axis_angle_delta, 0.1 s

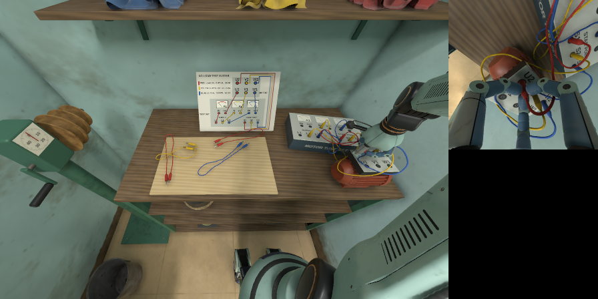R 370 -313 1065, 9 -20 -98, 37 -91 22, 7, tips 0 -11 131, 10 8 132, -9 6 131. Base. Camera 44 212 1521, 61 -1 -80, -1 -100 0

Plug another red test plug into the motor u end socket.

position: 0.2 -0.2 -0.1; rotation: 0.42 0.87 -0.27 0.2; gripper: 0.0; thumb: 0.0 1.4 -0.9; index: -2.0 -1.3 -1.6; middle: 1.8 -1.1 -1.6
base: 0.0 0.0 0.0
